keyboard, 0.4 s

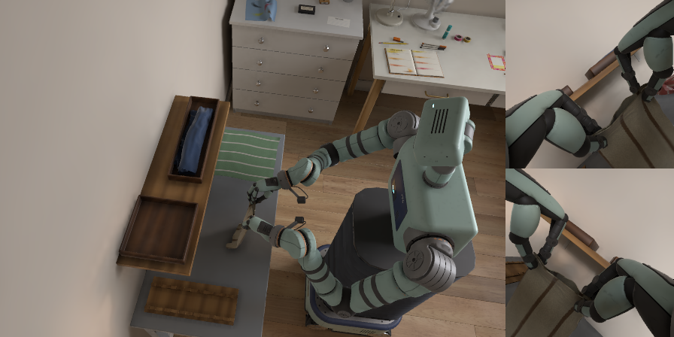R 38 1087 596, -50 84 -23, -85 -52 -4, 0, tips 14 27 104, 18 37 104, 6 38 106. L 24 1085 509, -42 84 35, 81 52 -26, 1, tips 13 -21 105, 17 -34 102, 3 -35 104. Base. Camera 2111, 3 83 55, 100 -4 0

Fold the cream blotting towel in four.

R> a17 r49 w10 l5 L> a17 r49 w10 k1 l4 x1
